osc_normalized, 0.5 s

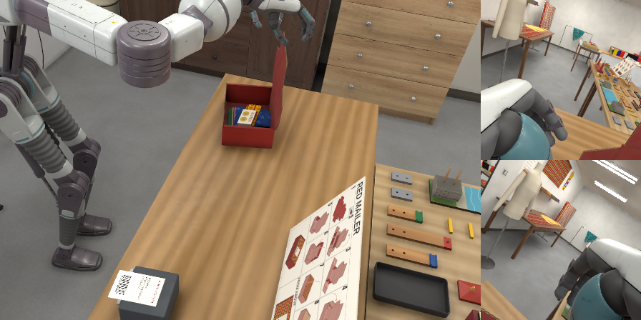R 828 -34 377, 40 1 -92, 92 4 40, 41, tips 21 27 153, 30 88 154, 6 89 154. L 762 269 269, 17 -76 -62, -98 -18 -4, 35, tips 22 -31 153, 30 -85 154, 6 -87 154. Base. Camera 629 -1381 1050, 4 75 -66, 100 1 8

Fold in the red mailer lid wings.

[-0.185, 0.048, -0.024, 0.004, -0.031, -0.058, 0.31, 0.000, 0.000, 0.000, 0.000, 0.000, 0.000, 0.000, 0.000, 0.000, 0.126, -0.241, -0.144, -0.085, 0.037, 0.075, 0.33, -0.003, 0.027, 0.003, 0.000, -0.024, 0.004, 0.000, -0.006, 0.003, 0.000, 0.000, 0.000]
